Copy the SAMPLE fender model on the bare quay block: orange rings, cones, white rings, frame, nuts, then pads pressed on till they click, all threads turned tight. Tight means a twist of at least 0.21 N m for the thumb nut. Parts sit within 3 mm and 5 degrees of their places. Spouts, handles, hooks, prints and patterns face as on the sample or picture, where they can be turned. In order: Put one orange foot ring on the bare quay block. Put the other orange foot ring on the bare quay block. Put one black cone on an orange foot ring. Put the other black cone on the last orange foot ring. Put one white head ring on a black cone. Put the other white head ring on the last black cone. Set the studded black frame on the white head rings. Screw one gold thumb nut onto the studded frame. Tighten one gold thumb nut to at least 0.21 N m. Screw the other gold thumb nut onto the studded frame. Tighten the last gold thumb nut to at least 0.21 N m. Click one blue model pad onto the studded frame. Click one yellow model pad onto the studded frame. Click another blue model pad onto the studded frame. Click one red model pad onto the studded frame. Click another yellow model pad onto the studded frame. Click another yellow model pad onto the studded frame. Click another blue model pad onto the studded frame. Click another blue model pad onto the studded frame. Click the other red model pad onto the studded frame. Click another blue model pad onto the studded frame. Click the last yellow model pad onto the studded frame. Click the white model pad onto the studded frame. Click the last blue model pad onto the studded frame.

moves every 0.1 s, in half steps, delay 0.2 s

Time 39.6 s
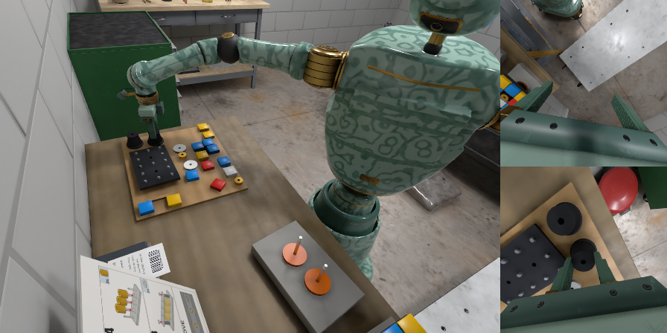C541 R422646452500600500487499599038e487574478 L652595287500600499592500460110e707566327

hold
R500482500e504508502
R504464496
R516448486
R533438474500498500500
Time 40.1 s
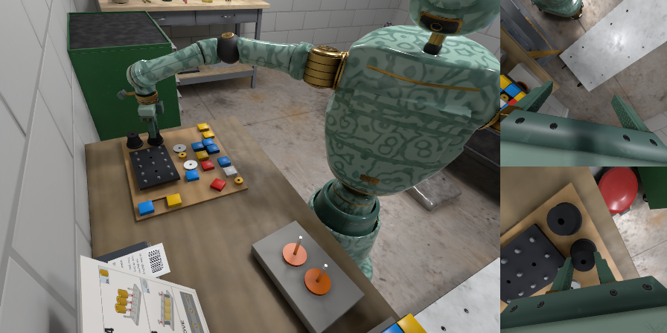C541 R422644452500600500487500599038e488575479 L652595287500600500592500460110e707566327

R553442456500496498500
R569454439500494498500
R579468428500492498500
R583476425500492498500
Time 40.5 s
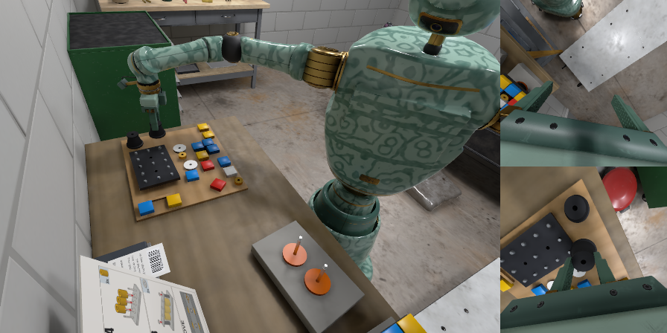C541 R430632444499600500485500599038e491574484 L652595287500600499592500460110e707566327

R585484423500492498500
R585488423498490498500e495500493
R585488423498490498500e490502485
R585488423500490498500
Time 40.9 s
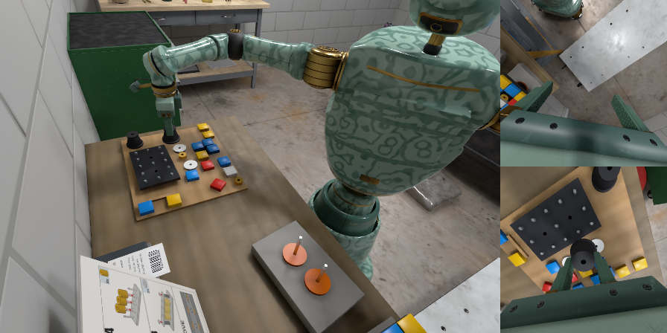C541 R449627426499600500478499598038e491573485 L652595287500600500592500460110e707566327

R587490423500492498500
R587490423500492498500
R585490423500490498500
R585490423500490498500
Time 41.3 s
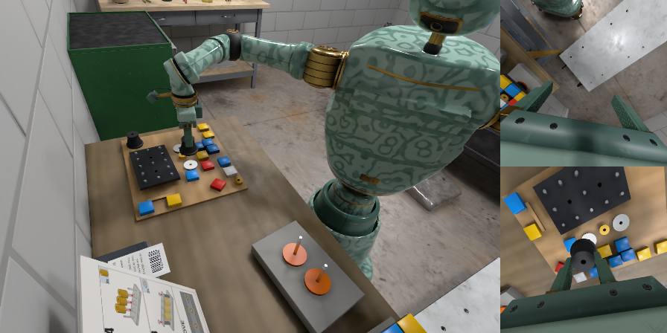C541 R467624410499600500472499596038e487571478 L652595287500600499592500460110e707566327

R585490423500490498500
R585488423498490498500
R585488425498492498500
R583488425500492500500
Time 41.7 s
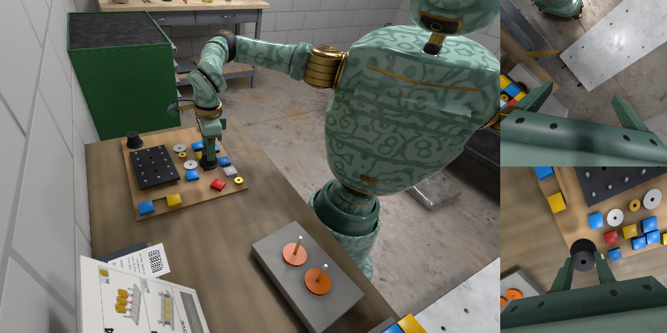C541 R485622393500600500465500594038e482570464 L652595287500600499592500460110e707566327

R583488425500490500500e487484400
R585488425500490500500e494480397
R585486425498492498500e502480396
R583488425498492498500
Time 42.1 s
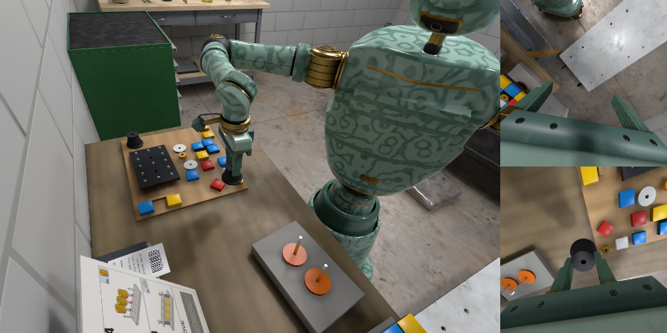C541 R500620378499600500460499592038e479567444 L652595287500600499592500460110e707566327

R583488425498492500500
R583488425500490500500
R583486425500490500500
R583486425498492500500
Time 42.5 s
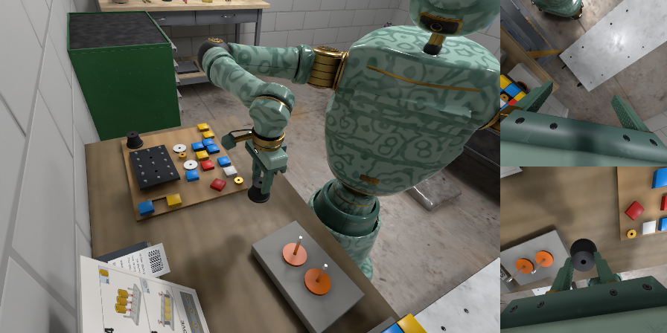C541 R518618362499600500454499589038e482563420 L652595287500600499592500460110e707566327

R583488425498492498500
R583488425498490498500
R583490425498492500500
R581492427498494500500
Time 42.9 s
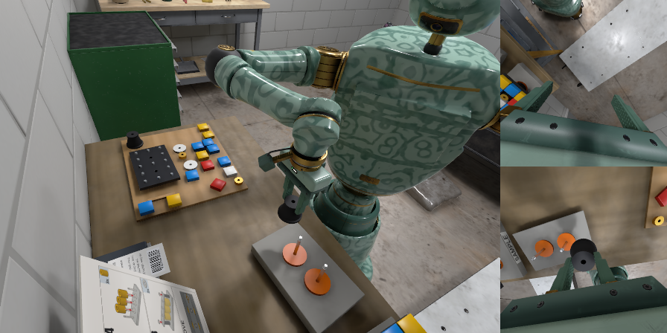C541 R538615344500600501447499585038e493560399 L652595287500600499592500460110e707566327

R574498432498496500500
R563504443498496498500
R541512460
R521518478
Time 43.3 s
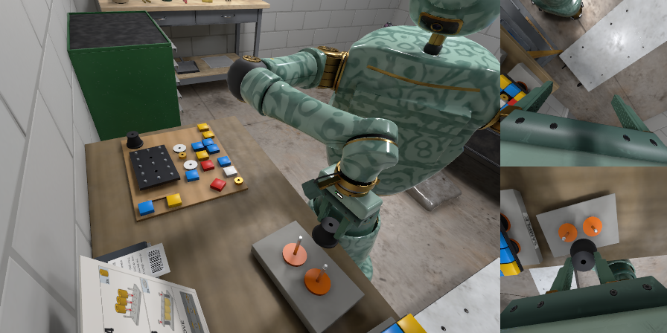C541 R552615330499600501445499583038e507560383 L652595287500600499592500460110e707566327

R507512491
hold
R500498500
hold
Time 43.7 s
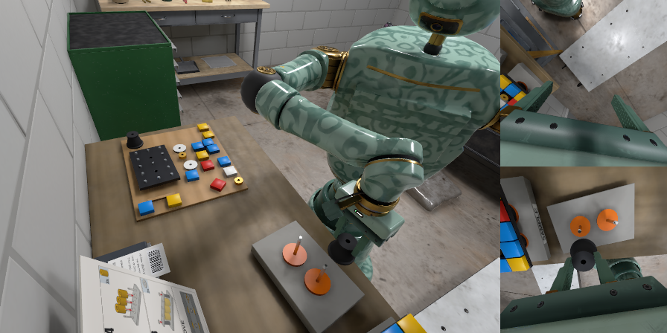C541 R557618326500600500444500583038e510562381 L652595287500600500592500460110e707566327

hold
R485498492
R472500483
R462502478
R460506477
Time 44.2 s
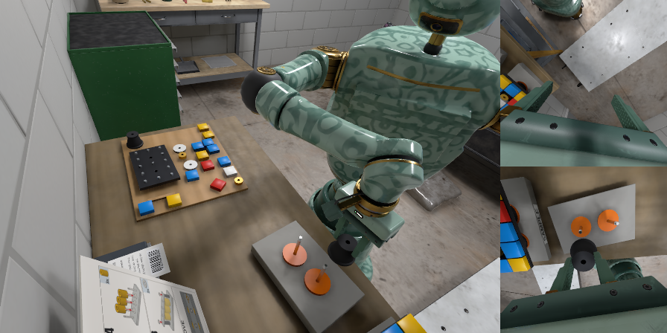C541 R555618325500600500444500583038e510563381 L652595287500600500592500460110e707566327

R474510485
R491516493
R498518498
R500518502
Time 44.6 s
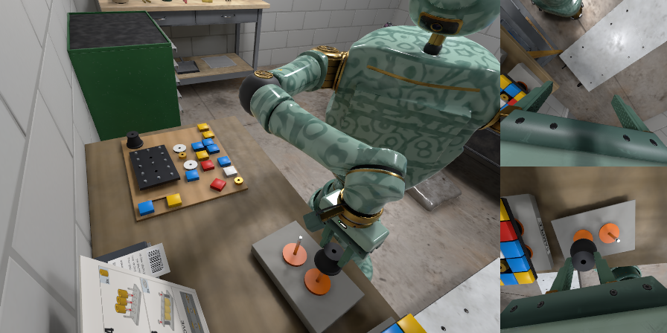C541 R548620321500600500444500583038e509565381 L652595287500600500592500460110e707566327

R500518502
R500518500
R502512500
hold
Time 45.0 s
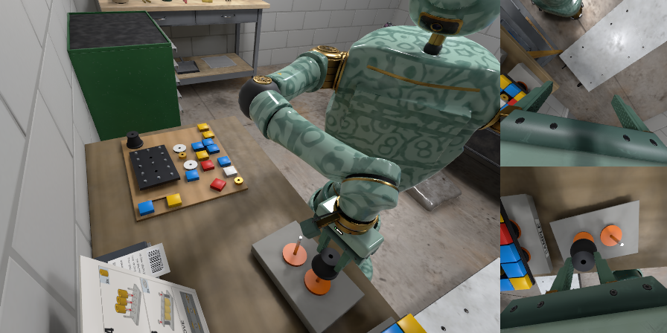C541 R548625320500600500444500583038e509568381 L652595287500600500592500460110e707566327

hold
hold
R500514502
R500532502
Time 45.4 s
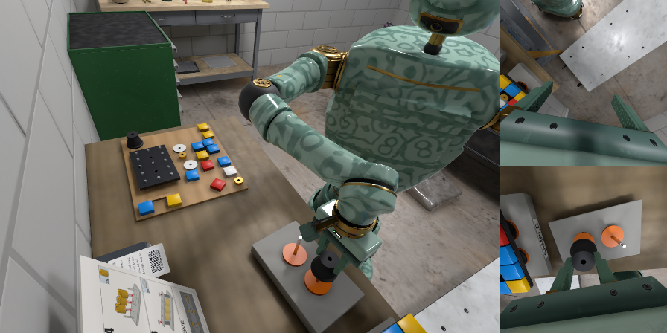C541 R548625320500600500444500583038e509569381 L652595287500600500592500460110e707566327

R500550500
R500556500
R500546500
R500532500
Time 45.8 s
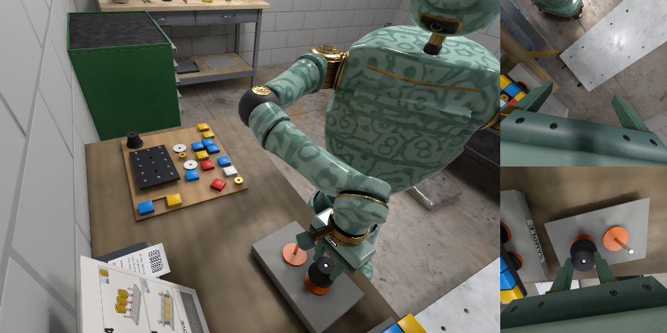C541 R548636321500600500444500583038e509575381 L652595287500600499592500460110e707566327

R500516500
hold
hold
R500502500500500500512
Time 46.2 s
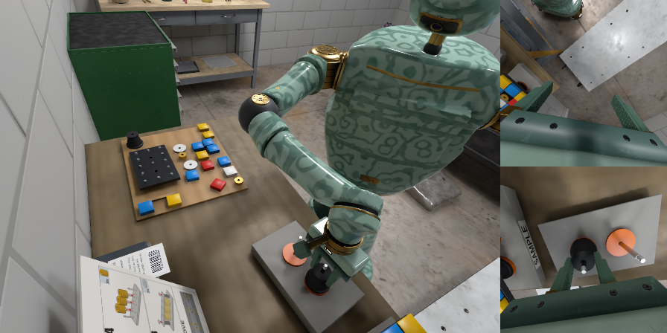C541 R548639321500600500444500583038e510577381 L652595287500600499592500460110e707566327

hold
hold
hold
hold
hold
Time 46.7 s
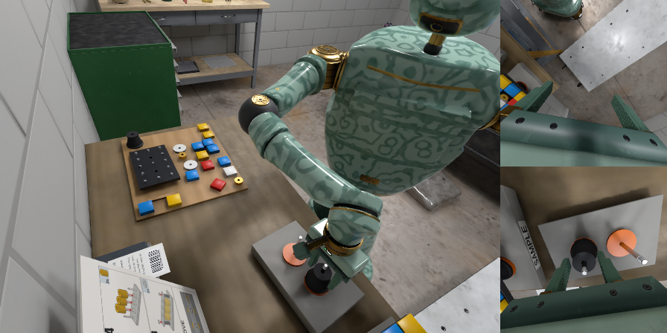C541 R548640321500600500444500583050e510578381 L652595287500600500592500460110e707566327

R500482502
R500464502
R500442504
R493428507
R464438530500502502500e464454530
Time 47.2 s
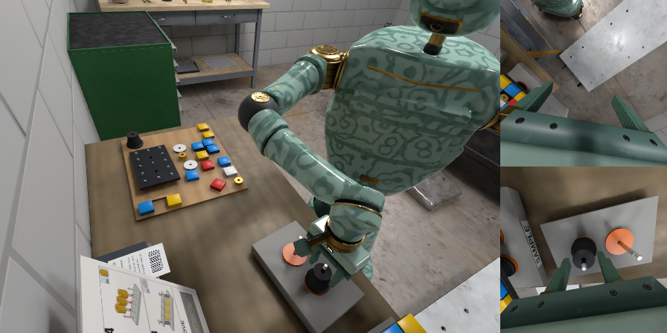C541 R548633321500600500444500583050e509573381 L652595287500600500592500460110e707566327

R435460555500504502503e439466556
R420484569500506502500
R415498573500510502500
R413506573500512502500
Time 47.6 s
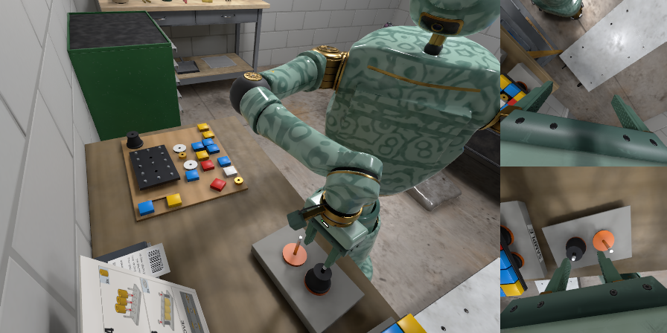C541 R539623328499600499446501584053e498566391 L652595287500600500592500460110e707566327

R415508573500512504500
R415510575500512504500
R413508575500512504500
R413508575500512504500
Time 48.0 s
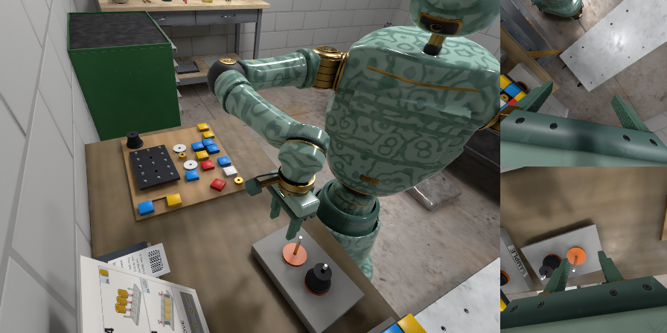C541 R519625346497600497454501589053e486568410 L652595287500600500592500460110e707566327

R415510573500512504500
R415510573500512504500
R415508573500512504500
R415508573500512504500
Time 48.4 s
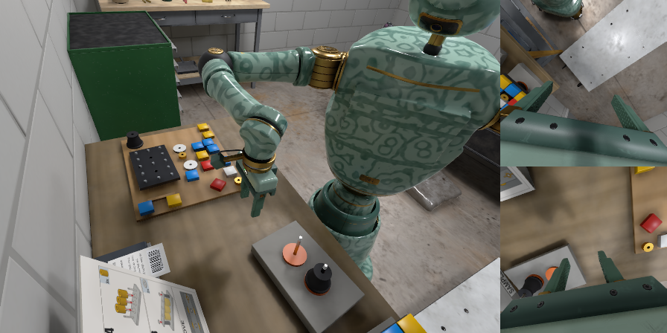C541 R501627362494600497462501592053e480570431 L652595287500600500592500460110e707566327

R415508573500512504500
R415508571500512504500
R417508571500512504500
R417506571499512506500
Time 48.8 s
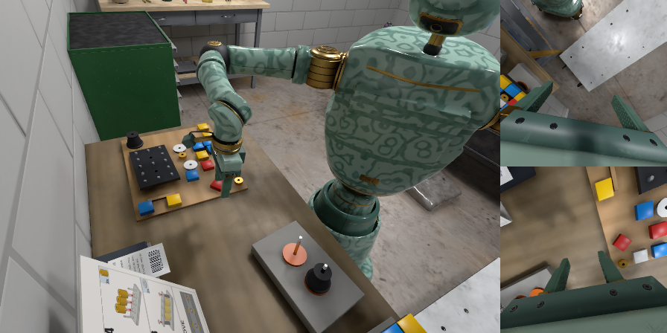C541 R485628375492600497469501595053e479571450 L652595287500600500592500460110e707566327

R415506573500512504500
R415508573500512504500
R417508573500512504500
R417508571499512506500
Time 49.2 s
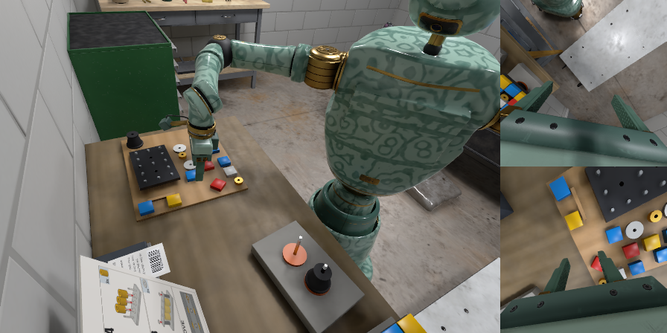C541 R464630393488599497479500598053e482571465 L652595287500600500592500460110e707566327

R415506571499514506500
R415506573500514504500
R417506573500512504500
R417508571499512506500e508504521
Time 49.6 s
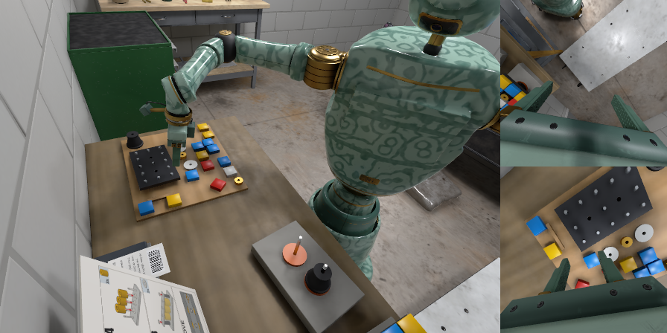C541 R446632408485599498488500599053e485570474 L652595287500600500592500460110e707566327

R417508571499512506500e504508515
R417508571500512504500
R415506573500512504500
R417506571501510506500
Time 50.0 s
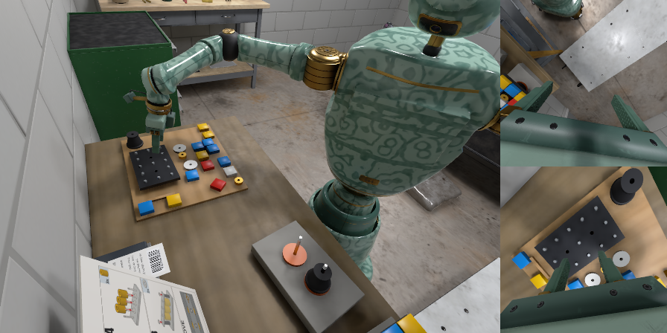C541 R431633422482598499496500600053e487571477 L652595287500600500592500460110e707566327

R420508569501508506500
R427508562500506504500
R438506551500504502500
R454502537
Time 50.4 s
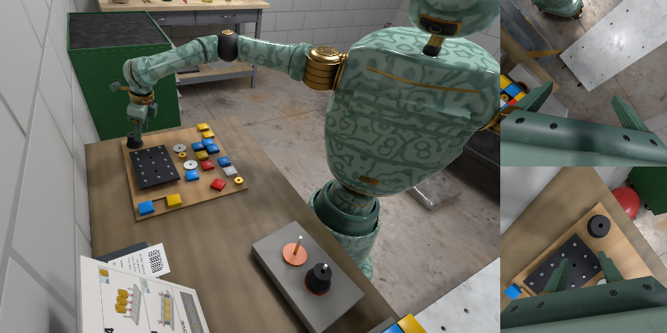C541 R411635439480598500503500600053e485572474 L652595287500600499592500460110e707566327

R469502525
R485500510
hold
hold
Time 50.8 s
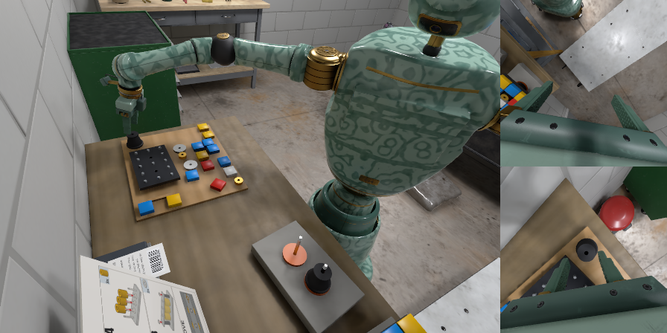C541 R404636446479598501504500600053e483572468 L652595287500600499592500460110e707566327

hold
hold
R502512502
R503524506
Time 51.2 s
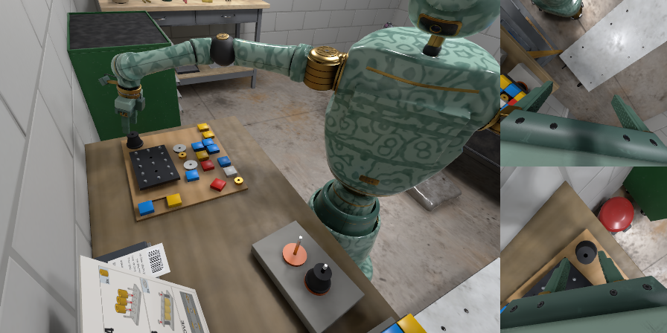C541 R404636445479598501504500600053e483572468 L652595287500600499592500460110e707566327

R504530504
R502532502
R502528500
R502522502
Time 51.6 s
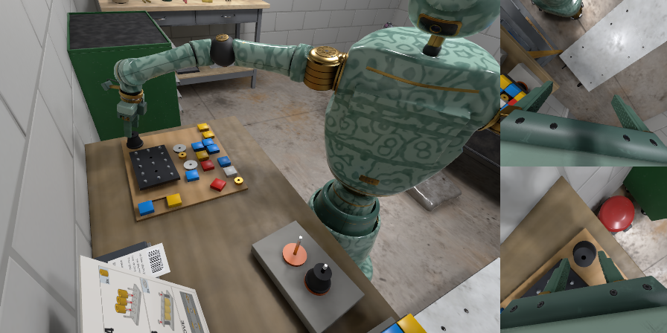C541 R405643446479598501504500600053e483573468 L652595287500600499592500460110e707566327

R500512500
hold
hold
R500498500500502500460
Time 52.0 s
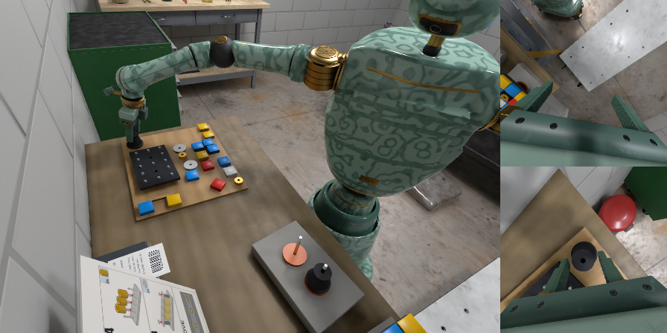C541 R405645446479598501504500600053e483574467 L652595287500600499592500460110e707566327

R500498500500502500460
R502500500500500500460
hold
hold
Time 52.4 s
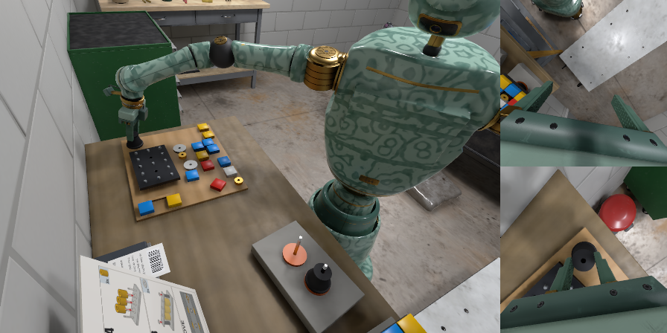C541 R404645446479598501505500600039e483574467 L652595287500600500592500460110e707566327

R500500502
hold
hold
R500484500
R504466498
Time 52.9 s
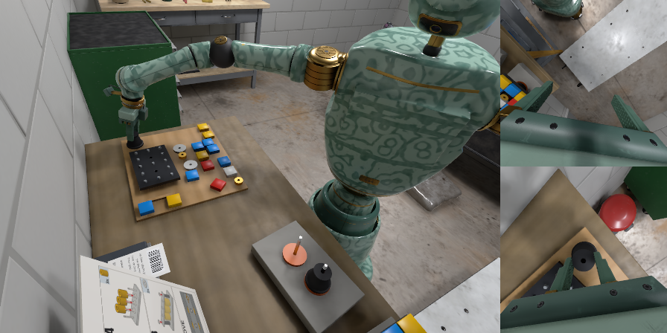C541 R405645446479598501504500600039e483574467 L652595287500600500592500460110e707566327

R522452486
R544448471500498500500
R568454453500494500500
R583466443500492500500
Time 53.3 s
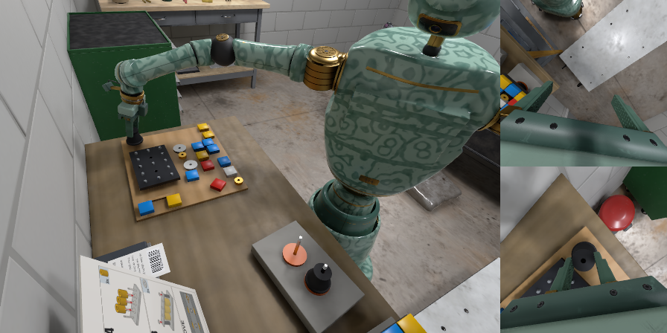C541 R409636443479598501504500600039e485571473 L652595287500600499592500460110e707566327

R590478438500488498500
R592484436500486498500
R594486434500486498500e508498515
R594486434500488498500e503504506
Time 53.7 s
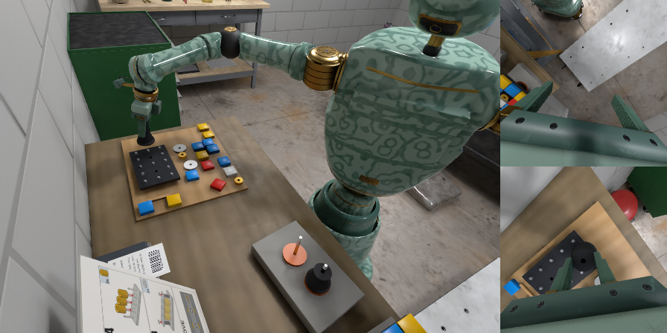C541 R425631431478598500497500600039e489569481 L652595287500600500592500460110e707566327

R592484434500488498500
R592484432498486498500
R594486432500486498500
R594488434500486498500
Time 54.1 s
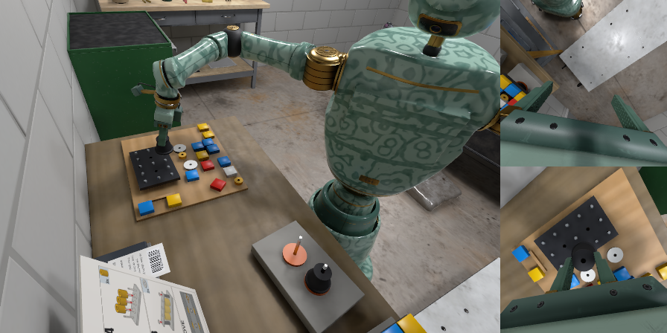C541 R446627415478598497487500599039e489569481 L652595287500600499592500460110e707566327

R594488434500486498500
R594486434500486498500
R594486434500486498500
R594486434500486498500
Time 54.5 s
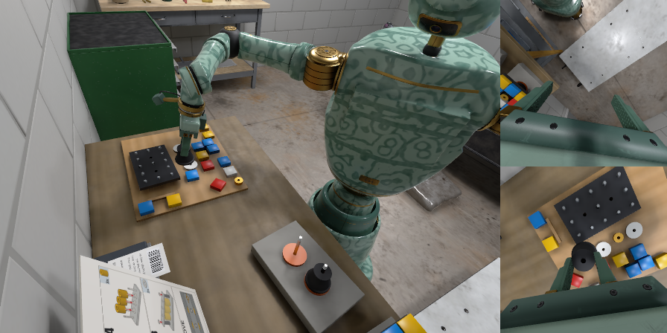C541 R464625403479598496478500598039e486570475 L652595287500600499592500460110e707566327

R592484432500486500500
R592484434500486500500
R592484434500486500500e480504413
R592484436500488498500
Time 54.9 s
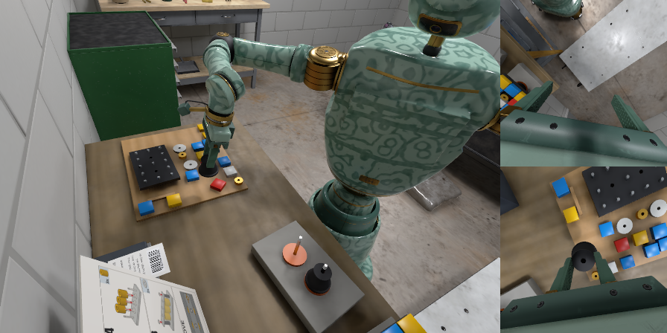C541 R483622388479598494468499595039e480572460 L652595287500600499592500460110e707566327

R592484436500488500500
R592486436500486500500
R592484434500486500500
R590484436500486498500
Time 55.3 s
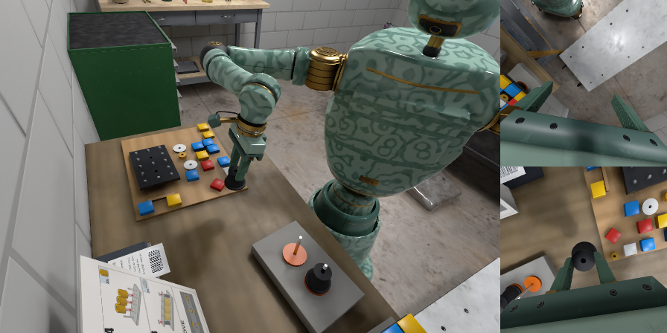C541 R503619374480598492460499591039e479572437 L652595287500600499592500460110e707566327

R592484436498486498500
R592486436498488500500
R592486436498488500500
R590488436500488500500
